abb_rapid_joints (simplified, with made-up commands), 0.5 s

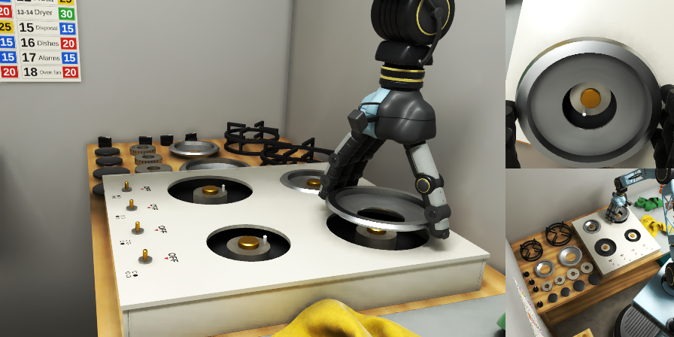R joints 38 47 17 93 -16 43 -104, 709 -318 102, 0 2 -100, 0 100 2, 152, tips 0 -97 173, 30 90 178, 0 95 176, -30 91 178. Torso joints 589. Camera 110 -737 365, 60 74 -30, 78 -62 4
MoveAbsJ [38.0,47.0,16.6,92.9,-16.1,43.0,-104.3], v10, fine, tool0;
g_MoveTo 152.3;
Set_thumb [0.0,-96.8,173.5];
Set_index [30.3,90.2,178.4];
Set_middle [0.0,94.7,176.4];
Set_ring [-30.3,90.9,177.8];
Set_torso [589.3];

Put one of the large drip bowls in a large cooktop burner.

MoveAbsJ [37.8,47.1,16.1,94.5,-16.6,40.1,-103.7], v30, fine, tool0;
Set_thumb [0.0,-84.0,179.3];
Set_index [30.3,85.2,179.9];
Set_middle [0.0,84.0,180.2];
Set_ring [-30.3,84.8,180.0];
